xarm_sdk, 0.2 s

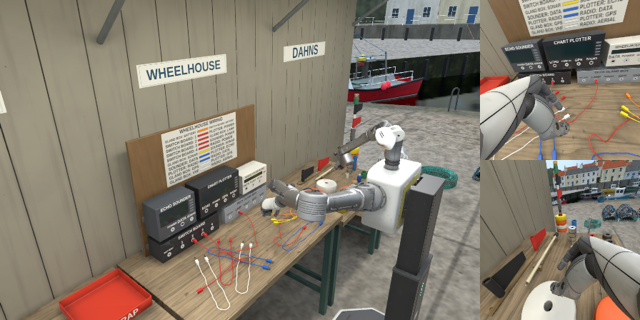R 653 -663 110, 64 0 -77, 0 -100 0, 16, tips 15 28 134, 17 74 135, 6 47 79, -11 43 71. L 494 343 253, 18 -38 -91, -91 -42 0, 16, tips 15 -28 134, 16 -74 135, 7 -47 80, -11 -43 71. Base. Camera -395 1536 1168, 62 -68 -38, -74 -67 -3
right.set_servo_cartesian([653.4, -662.6, 110.2, -179.9, -39.9, -0.3])
right.set_gripper_position(134)
right.move_thumb(14.8, 27.8, 134.4)
right.move_index(16.5, 74.0, 135.0)
right.move_middle(6.3, 46.5, 79.5)
right.move_ring(-10.8, 43.5, 71.3)
left.set_servo_cartesian([494.1, 343.3, 253.4, -179.8, -24.8, -65.5])
left.set_gripper_position(134)
left.move_thumb(14.9, -28.0, 134.0)
left.move_index(16.2, -73.8, 135.2)
left.move_middle(7.0, -47.4, 80.4)
left.move_ring(-11.0, -43.1, 71.2)
base.move(0.0, 0.0, 0.0)

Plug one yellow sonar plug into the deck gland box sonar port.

right.set_servo_cartesian([653.4, -661.8, 110.9, -180.1, -39.9, -0.2])
right.move_thumb(14.9, 27.8, 134.5)
right.move_index(16.3, 73.5, 135.0)
right.move_middle(6.7, 46.7, 79.1)
right.move_ring(-10.8, 43.6, 70.9)
left.set_servo_cartesian([494.1, 344.4, 253.1, -179.9, -24.9, -65.4])
left.set_gripper_position(133)
left.move_thumb(15.1, -27.3, 134.1)
left.move_index(16.4, -73.8, 135.4)
left.move_middle(6.9, -47.5, 80.6)
left.move_ring(-11.0, -43.1, 71.3)
base.move(-5.3, -27.1, -0.1)
